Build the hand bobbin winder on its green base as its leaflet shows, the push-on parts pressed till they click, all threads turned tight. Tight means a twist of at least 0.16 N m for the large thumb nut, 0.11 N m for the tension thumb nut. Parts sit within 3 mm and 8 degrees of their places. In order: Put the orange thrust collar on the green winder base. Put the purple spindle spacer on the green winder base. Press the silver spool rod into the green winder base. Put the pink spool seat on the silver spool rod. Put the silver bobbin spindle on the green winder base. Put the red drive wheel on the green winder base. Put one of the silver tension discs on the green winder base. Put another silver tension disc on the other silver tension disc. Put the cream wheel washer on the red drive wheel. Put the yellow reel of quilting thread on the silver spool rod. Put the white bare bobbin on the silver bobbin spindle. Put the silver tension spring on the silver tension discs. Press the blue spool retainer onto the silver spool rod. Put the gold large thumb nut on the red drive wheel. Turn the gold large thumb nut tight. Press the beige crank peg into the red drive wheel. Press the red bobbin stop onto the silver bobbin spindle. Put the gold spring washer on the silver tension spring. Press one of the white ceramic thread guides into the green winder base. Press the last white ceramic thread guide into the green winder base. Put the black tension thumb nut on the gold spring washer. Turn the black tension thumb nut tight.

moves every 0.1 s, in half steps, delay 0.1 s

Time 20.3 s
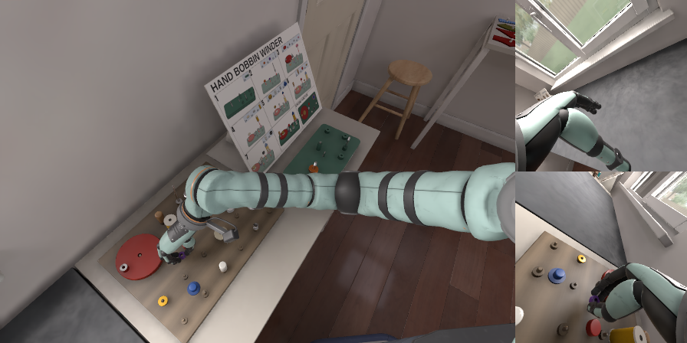C553 R465641298499600500412499453010t513528604i520550605m505550605e553612319 L472573170500600500600500507081t513510603i518411604m503410605e531590187

R575488577500522500500e576504535
R575488577500520500500e576498535
R575490577499520498500e576492532
R575492577499520498500e575490526
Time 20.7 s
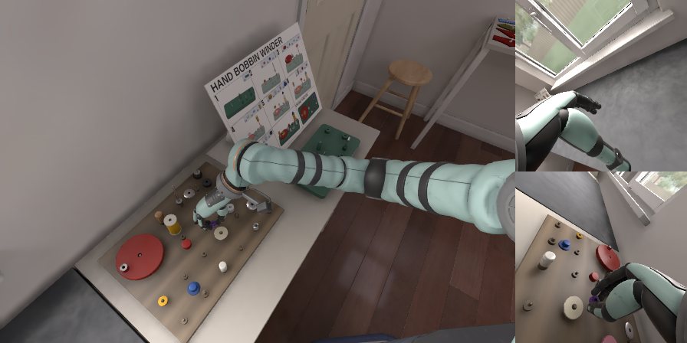C553 R481639316499600500405499467010t513528604i520550606m505550605e571613329 L472573170500600500600500507081t513510603i518411604m503410605e531590187

R578490575502520499500e577488520
R579490572502520499500e578488515
R581492571500520500500e578486510
R584492569499520498500e576486504
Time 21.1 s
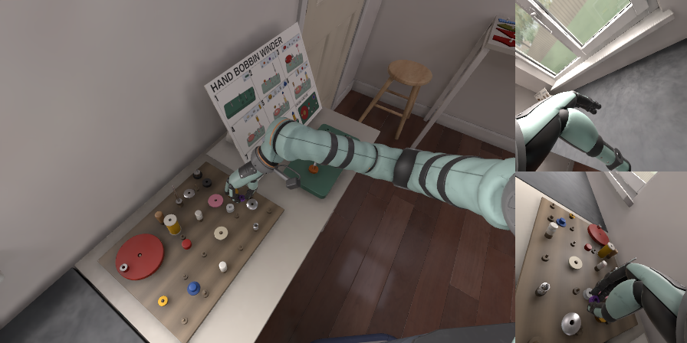C553 R497637333499600500402499483010t513528604i520550606m505550605e589610334 L472573170500600500600500507081t513510603i518411604m503410605e531590186

R586490568501520497500e573486499
R587492565502520499500
R588492560500520500500
R590492559502520499500
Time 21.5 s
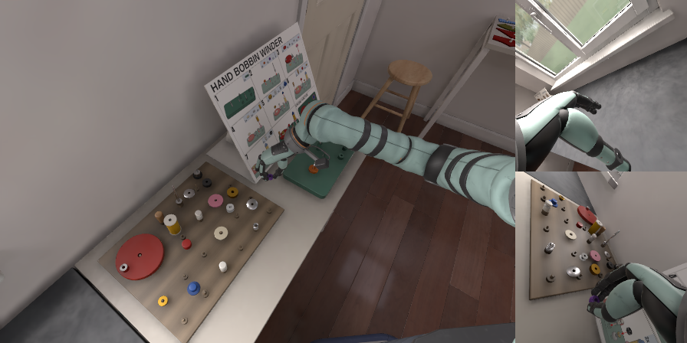C553 R515636349499600500400499498010t513528604i520550606m505550605e606607334 L472573170500600500600500507081t513510603i518411604m503410605e531590186

R591490558502520499500e565486481
R592492555499520498500e560490476
R592494551499518498500
R588496548502516499500
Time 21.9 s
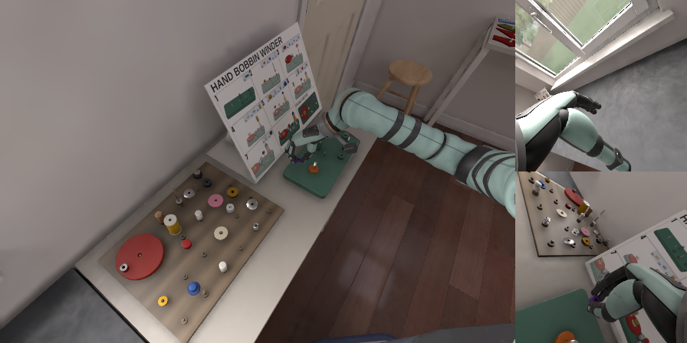C553 R535635362499600499401499513010t513528604i520550606m505550605e621604330 L472573170500600500600500507081t513510603i518411604m503410605e531590186

R583502547502516499500
R576508544500516500500e530498476
R558514531500512500500
R536518518502508499500
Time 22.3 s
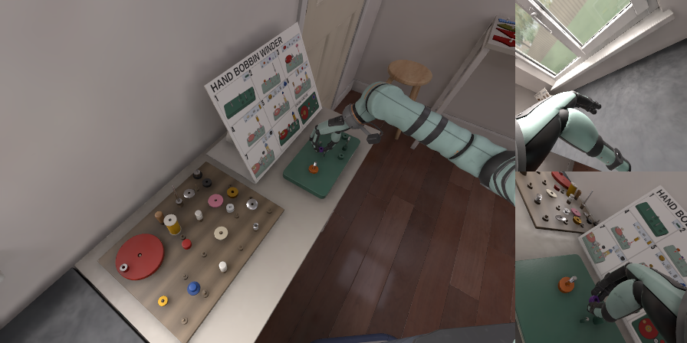C553 R552636373499600500403499524010t513528604i520550606m505550605e632601325 L472573170500600500600500507081t513510603i518411604m503410605e531590186

R517512509
hold
hold
hold
R502500496
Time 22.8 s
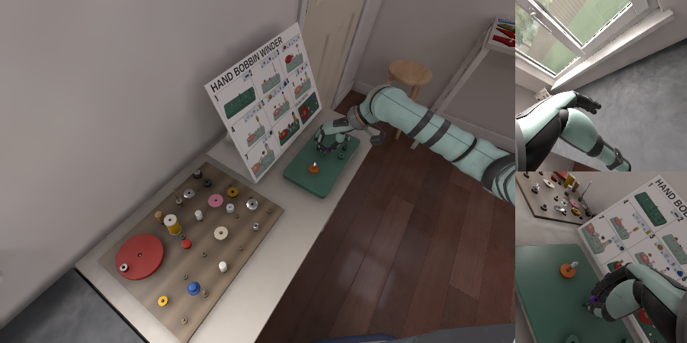C553 R555639375500600500404500527010t513528604i520550606m505550605e633602323 L472573170500600500600500507081t513510603i518411604m503410605e531590186

R501502497
R502504499
R502504499
R501504497
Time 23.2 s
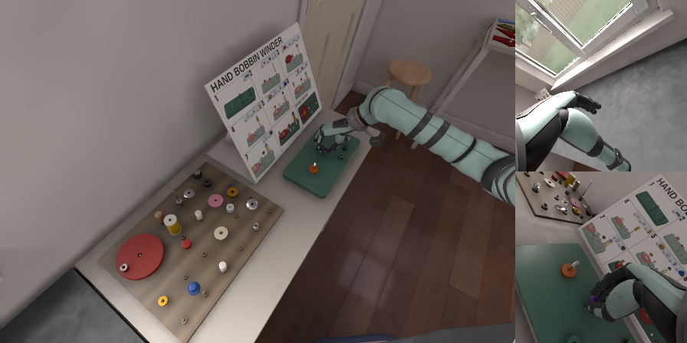C553 R555640375500600500404500527010t513528604i520550606m505550605e633603323 L472573170500600500600500507081t513510603i518411604m503410605e531590186

R502504499
hold
hold
hold
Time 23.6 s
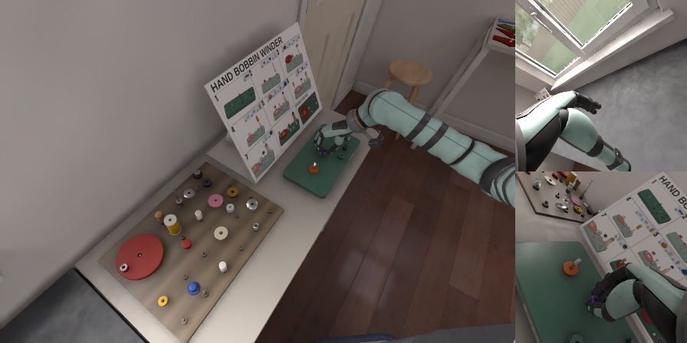C553 R555641375500600500404500527010t513528604i520550605m505550605e632604322 L472573170500600500600500507081t513510603i518411604m503410605e531590186

R501506497
R501514497
R502516499
R502514499
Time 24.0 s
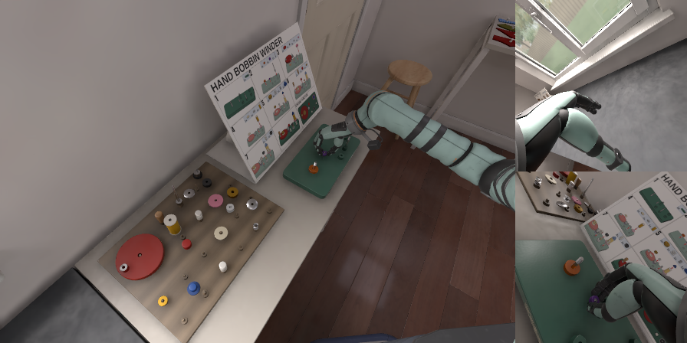C553 R555643375500600500404500527010t513527604i520550605m505550605e632605322 L472573170500600500600500507081t513510603i518411604m503410605e531590186

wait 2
R502500499
hold
R502498499t500503500i500499500m500498500
R502496499t500499500i500500501m500499500
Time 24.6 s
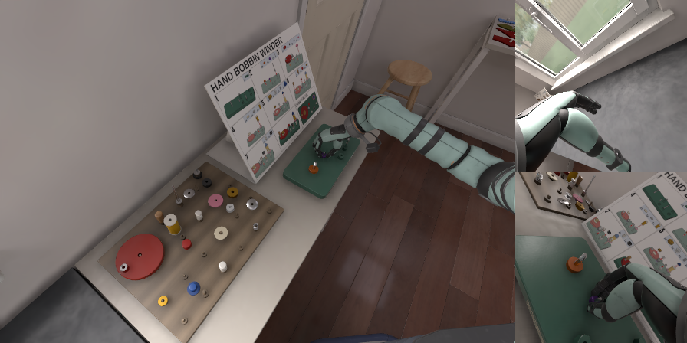C553 R555645375500600501404499527010t513527604i520549605m505550605e631605321 L472573170500600500600500507081t513510603i518411604m503410605e531590186

R502494499i500501500m500501500
Rt500499500i500502500m500502500
R503484498t500498500i500503500m500503500
R502466496t500497500i500503500m500503500
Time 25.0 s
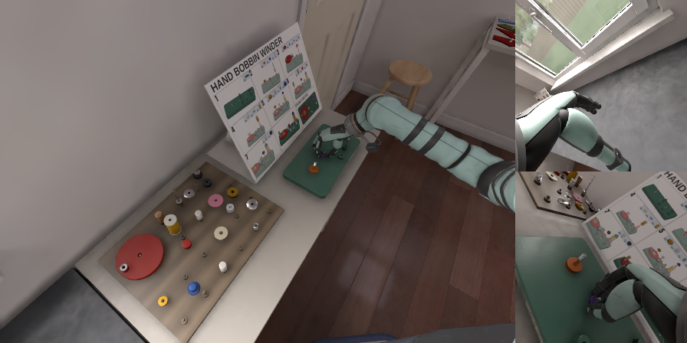C553 R555645375500600500404500527013t513525605i520550606m505551606e631605321 L472573170500600500600500507081t513510603i518411604m503410605e531590186

R489452493500504500500t500496500i500506500m500505500e500486516
R463444484500512500500e490488522
R437448474500520500500t500499500e477494527
R418462467498526501500e460504530
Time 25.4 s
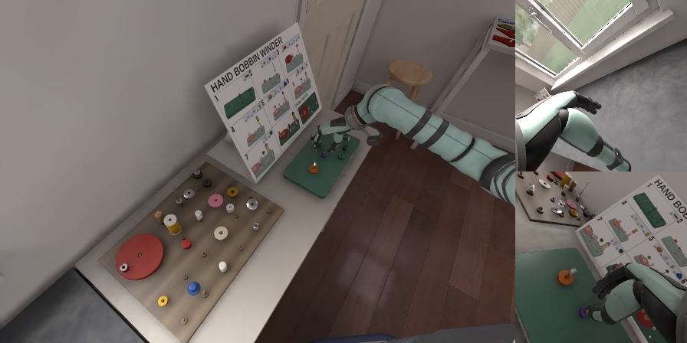C553 R551636373500600501405500531022t513522605i520556606m506556606e632602324 L472573170500600500600500507081t513510603i518411604m503410605e531590186

R409474463498528501500e444514530
R407478459500526500500e432516530
R407476459501522502500e423514531
R408476461501520502500e416512530
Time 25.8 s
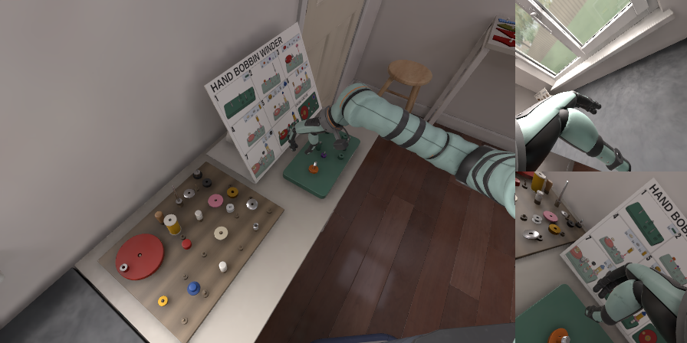C553 R532630365501600500413500549023t513522605i520557606m506557606e619604331 L472573170500600500600500507081t513510603i518411604m503410605e531590186

R408476461500518500500e408508528
R408476461500514500500
R408478461501508502500
R408478461499504503500
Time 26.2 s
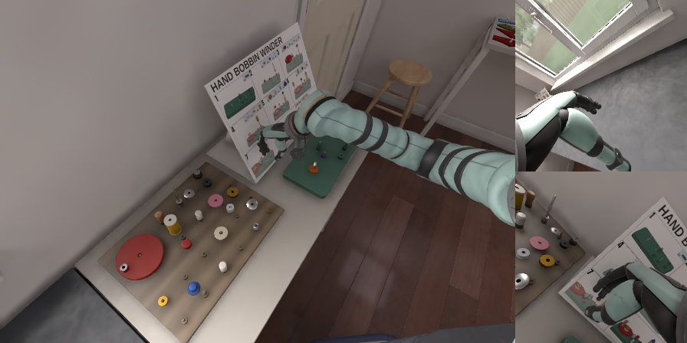C553 R511625356501600500421500561023t513522605i520557606m506557606e599606337 L472573170500600500600500507081t513510603i518411604m503410605e531590186

R408476461498500501500
R408476461500496500500
R408476461501492502500
R410476460499488503500
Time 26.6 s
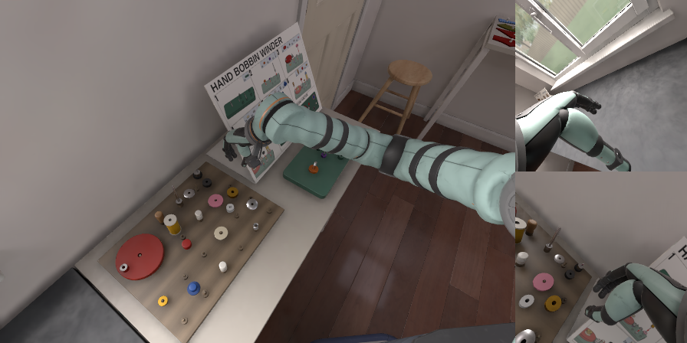C553 R490621347501600500421501561023t513522605i520557606m506557606e577604338 L472573170500600500600500507081t513510603i518411604m503410605e531590186

R410476460499484503500
R408478461499482503500
R411484462499482503500
R416494463499480503500
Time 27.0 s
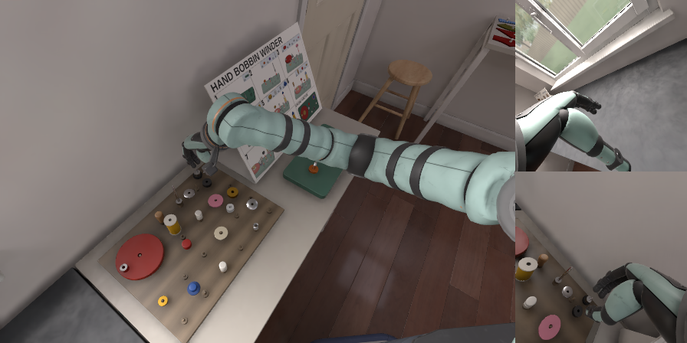C553 R469617339501600500415500553023t513522605i520557606m506557606e557600334 L472573170500600500600500507081t513510603i518411604m503410605e531590186

R436516470501484502500
R467542482501490502500
R491560492
R501566497
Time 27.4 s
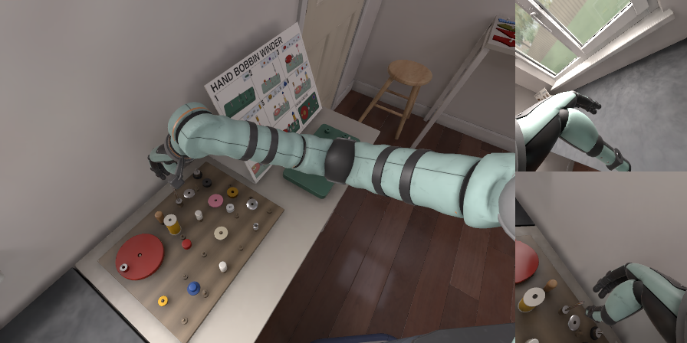C553 R454621332501600501410500543023t513522605i520557606m506557606e546598328 L472574170500600500600500507081t513510603i518411604m503410605e531590186

R503560498
R503548498
R503530498
R503510498
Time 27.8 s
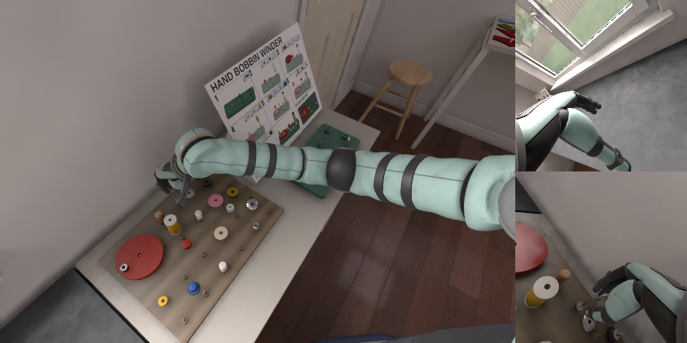C553 R454635332500600501410500543023t513522605i520557606m506557606e549603326 L472573170500600500600500507081t513510603i518411604m503410605e531590186

hold
hold
R501514497
R500530496
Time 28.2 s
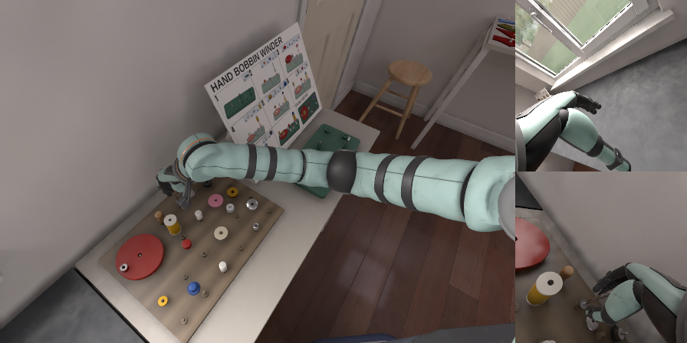C553 R454636332500600501410500543023t513522605i520557606m506557606e549603326 L472573170500600500600500507081t513510603i518411604m503410605e531590186

R501532497
R502528499
R502514499
hold
